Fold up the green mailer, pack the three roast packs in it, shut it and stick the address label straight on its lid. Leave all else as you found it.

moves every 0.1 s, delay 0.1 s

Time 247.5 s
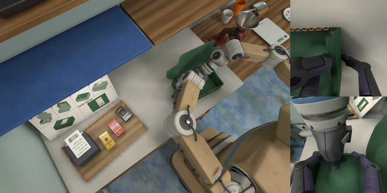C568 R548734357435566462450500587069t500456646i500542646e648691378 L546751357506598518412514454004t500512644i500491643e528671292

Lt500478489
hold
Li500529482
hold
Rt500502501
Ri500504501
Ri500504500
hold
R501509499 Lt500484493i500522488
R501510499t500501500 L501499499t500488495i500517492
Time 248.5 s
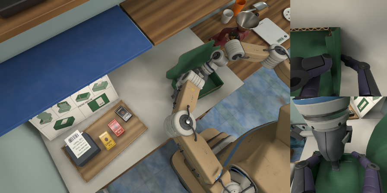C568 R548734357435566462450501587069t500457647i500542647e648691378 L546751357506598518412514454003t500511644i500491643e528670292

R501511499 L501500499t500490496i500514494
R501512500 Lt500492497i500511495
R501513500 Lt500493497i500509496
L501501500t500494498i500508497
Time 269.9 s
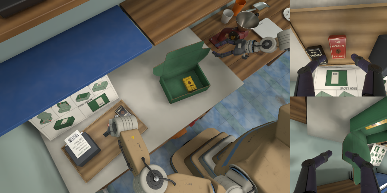C568 R591711404427559534457500410034t500475646i500525646e698666383 L459739308480595523424500435066t500542646i500458646e501666245

L496520507500498500500
L497522505
L500518502
L501509500
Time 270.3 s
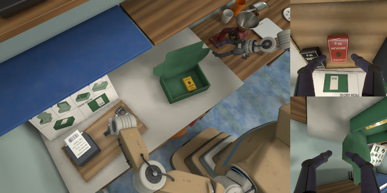C568 R591711405427559534457500410034t500475646i500525646e698666383 L458747310480595522426500433066t500542646i500458646e500671249

hold
hold
hold
L501499499t500495500i500505500
hold
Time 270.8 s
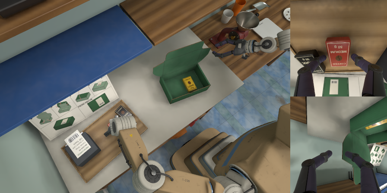C568 R591711404427559534457500410034t500475646i500525646e698666383 L458749310480595523426500433064t500541646i500459646e500671248

L501500499t500495500i500505500
Lt500495500i500505500
Lt500495500i500505500
Lt500495500i500505500
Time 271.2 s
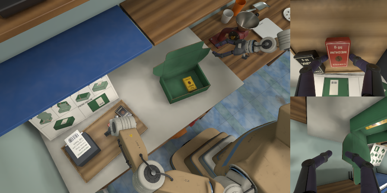C568 R591711404427559534457500410034t500475646i500525646e698666383 L458749310480595523426500433053t500535646i500465646e500671249

L502499499t500495500i500505500
Lt500498500i500503500
Lt500492499i500512498
Lt500486497i500520495
Lt500484496i500523494
Lt500483495i500524493
L501495499
L502475500
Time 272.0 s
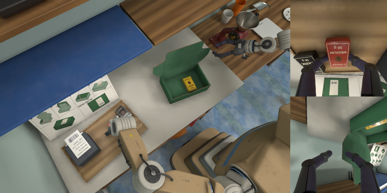C568 R591711404427559534457500410034t500475646i500525646e698666383 L458749310480595522426500433046t500531646i500468646e500671248

L504454502
L514449507
L525457514500501500500
L536472522500502500500
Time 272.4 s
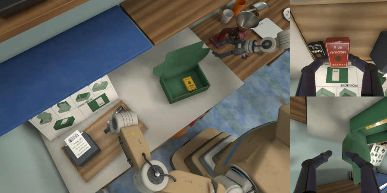C568 R591711404427559535457500410034t500475646i500525646e698666382 L460734312480595523426500433046t500531646i500468646e502664249

L544488527500502500500e511486518
L547495529500502500500
L549497530500502500500
L548498529500503499500e514493527
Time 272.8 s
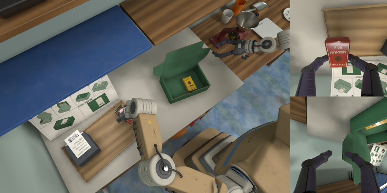C568 R591711404427559534457500410034t500475646i500525646e698666383 L478727323480595524424500435046t500531646i500468646e507658255

L548499529500503499500e518490529
L548499529500503499500e520492530
L548498529500503499500
L548498530
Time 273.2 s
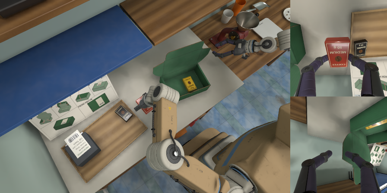C568 R592711405427559535457500410034t500475646i500525646e698666383 L498727336481595524421500438046t500531646i500468646e514654266

L546498529501502500500
L546499528501503500500
L548499528500503500500e534497531
L548499529500503500500e540496531
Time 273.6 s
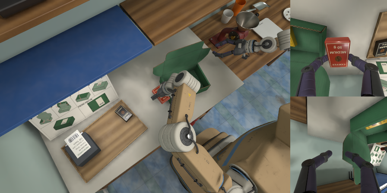C568 R592711405427559535457500410034t500475646i500525646e698666382 L521727352482595525419500441046t500531646i500468646e528653283

L545499528e540501529
L539509524501502499500
L532517519501502499500
L519514511
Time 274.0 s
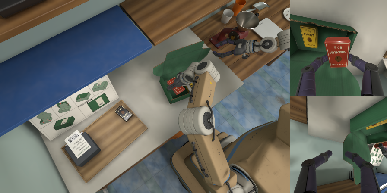C568 R592711405427558534457500410034t500475646i500525646e698666383 L538728362483595525417500444046t500531646i500468646e540654291

L507505503
hold
L500499498
hold
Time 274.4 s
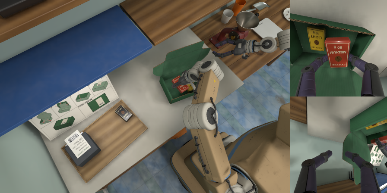C568 R592711405427558534457500410034t500475646i500525646e698666383 L543733366483595525417500444046t500531646i500468646e544657295

hold
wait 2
L499499497
L498499496
hold
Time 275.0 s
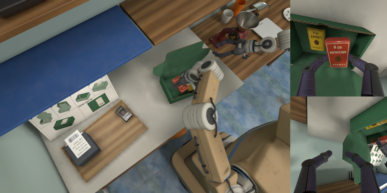C568 R592711405427558534457500410034t500475646i500525646e698666382 L543733366483595526417500445046t500531646i500468646e543657295

hold
hold
L500513498
L499527498
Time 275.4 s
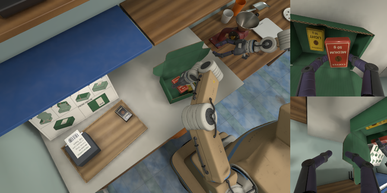C568 R592711405427558534457500410034t500475646i500525646e698666382 L543733365483595526417500445046t500531646i500468646e542658295

L499533498
L500530498
L501522498
R500498498 L500513498
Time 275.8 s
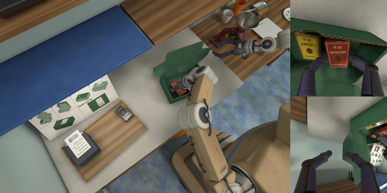C568 R592711405427559534457500410034t500475646i500525646e698666383 L543747365483595525417500444046t500531646i500468646e540665297

hold
L500501498
hold
hold
Lt500488497i500519495
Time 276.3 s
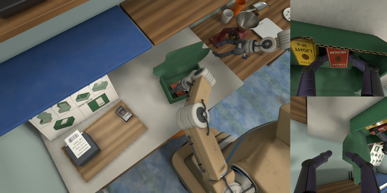C568 R592711405427558534457500410034t500475646i500525646e698666383 L543750365483595525417500445046t500531646i500468646e539666298

L499497498t500496499i500506499
L499496498t500501500i500499500
L501492498t500503500i500497500
L504477499t500505500i500495500
L505460500t500510500i500491500
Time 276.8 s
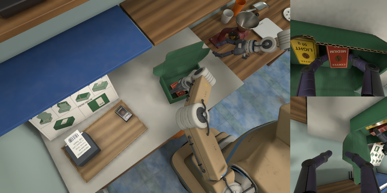C568 R592711405427559534457500410034t500475646i500525646e698666383 L543747365483595526417500445051t500534646i500466647e540664297

L499453497500499500500t500508500i500493500e514475495
L491453493t500504500i500496500
L475466485500497500500
L461482478500496500500
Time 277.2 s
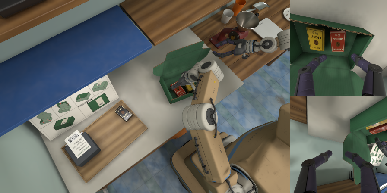C568 R592711405426558534457500410034t500475646i500525646e698666383 L542730365483595526417500444066t500542646i500459647e543655294

L455493476499496500500
L453497474499496500500
L455499475500496500500
L455499474500496500500
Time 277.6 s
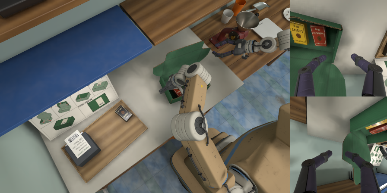C568 R592711405427558534457500410034t500475646i500525646e698666383 L521725354481595524421500438066t500542646i500459647e527652282

L455499475500496500500e481500481
L454499475500496501500
L453499474500495501500
L455499475500496500500
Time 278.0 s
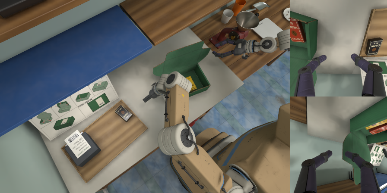C568 R592711405427558534457500410034t500475646i500525646e698667382 L501726344480595523425500434066t500542646i500459647e519653272

L454499475500496500500
L454500475500496501500
L455503476500496501500
L457509477500496500500
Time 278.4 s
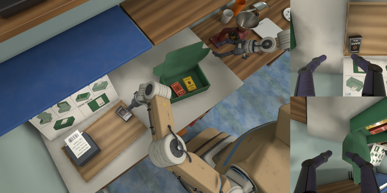C568 R591711405427558534457500410034t500475646i500525646e698667382 L483726335479595522428500430066t500542646i500459647e514654267

L468522482500497500500
L480531488500498501500
L490524493e490520501
L497510497e494514501
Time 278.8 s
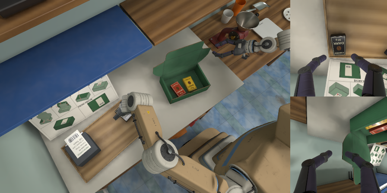C568 R591711404427559534457500410034t500475646i500525646e698666382 L468736327478595521432500427066t500542646i500459647e507663263

hold
hold
hold
hold
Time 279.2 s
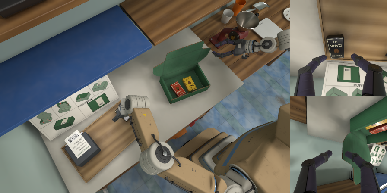C568 R591711404427559534457500410034t500475646i500525646e698666382 L468738327478595521432500427066t500542646i500459647e507664263

L501499499
hold
L502499499
L503499500
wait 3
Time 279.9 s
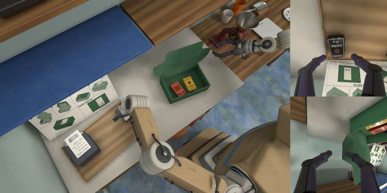C568 R591711404427559534457500410034t500475646i500525646e698666383 L468738327478595521432500427066t500542646i500459647e507664263

L502510499500499500500
L502520499500498500500
L501522499
L501518499
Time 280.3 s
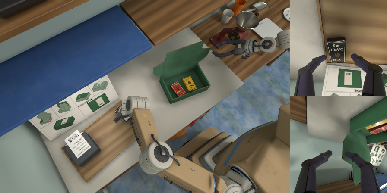C568 R591711404427559534457500410034t500475646i500525646e698666383 L468744327477595520433500426066t500542646i500459647e506667263

L501510499
hold
hold
hold
hold
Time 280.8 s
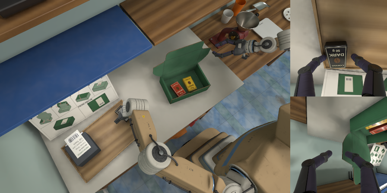C568 R591711404427559534457500410034t500475646i500525646e698666382 L468748327477595520433500426066t500542646i500459647e505669263

Lt500495500i500505500
L501499499
Lt500495500i500505500
L501500499t500495500i500505500
Lt500495500i500500499
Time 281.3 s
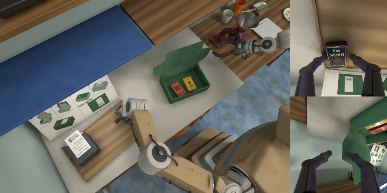C568 R591711404427559534457500410034t500475646i500525646e698666383 L468748327477595521433500426057t500537646i500463647e505669263

Lt500495500i500499500
Lt500495500
Lt500495500
L502499499t500499500i500501500
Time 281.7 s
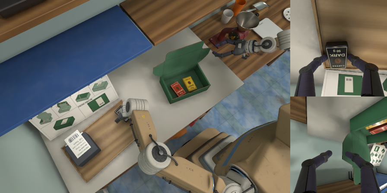C568 R591711404427559534457500410034t500475646i500525646e698666383 L468748327477595520433500426051t500531646i500463647e505670263

Lt500495499i500510499
Lt500489497i500519496
Lt500485495i500524494
L501495498
L501476499t500484495i500524494
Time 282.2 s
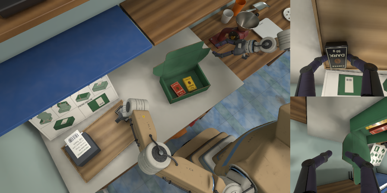C568 R591711404427559534457500410034t500475646i500525646e698666383 L468748327477595520433500426046t500529646i500465646e505670263

L503457500t500484496
L512450504500501500500
L522456509500503500500
L533471515499505500500
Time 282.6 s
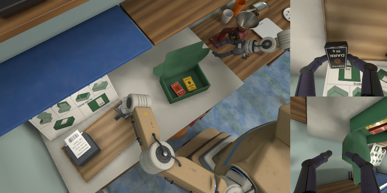C568 R591711404427558535457500410034t500475646i500525646e698666382 L470734328477595521432500426046t500528646i500465646e508663264

L542487520499506500500e514489515
L547494522500507500500e513492515
L547497521500508500500e513495516
L547498522500508499500e517493518
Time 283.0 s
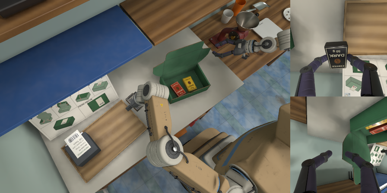C568 R591711405427559534457500410034t500475646i500525646e698666383 L487726337479595522426500432046t500528646i500465646e513656268

L547499522500507499500e519493520
L547499521500507499500e519496521
L548498522500508500500
L548498522500508500500
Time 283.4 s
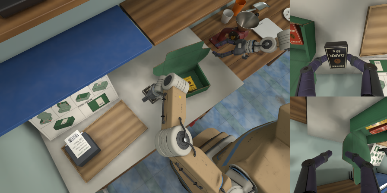C568 R592711405427559534457500410034t500475646i500525646e698666382 L507726347482595524419500441046t500528646i500465646e520653275

L546499522501507499500
L546499522501507499500
L547499522500508500500
L547498521500508500500
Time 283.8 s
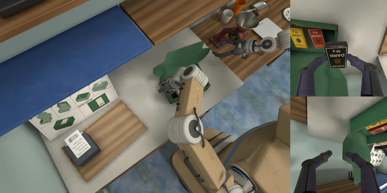C568 R592711405427559534457500410034t500475646i500525646e698666382 L531726358485595526412500452046t500528646i500465646e534654288

L545500521501507499500
L539509518501506499500
L531517514501505500500
L518514507500503500500
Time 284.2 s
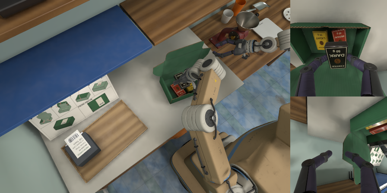C568 R592711405427558534457500410034t500475646i500525646e698666382 L547728367488595528408500460046t500528646i500465646e543656294

L507506502500502500500
L501500499
hold
hold
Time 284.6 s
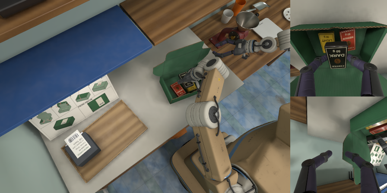C568 R592711405427559534457500410034t500475646i500525646e698666382 L552732369488595528407499463046t500528646i500465646e547658297

hold
hold
L499498497
L498498497
hold
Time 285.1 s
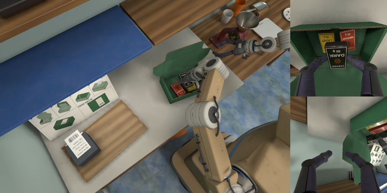C568 R592711405427558534457500410034t500475646i500525646e698666382 L552732369488595528407500463046t500528646i500465646e546658297

hold
hold
L500515498e498507503
L500529498e495514505
L500528498
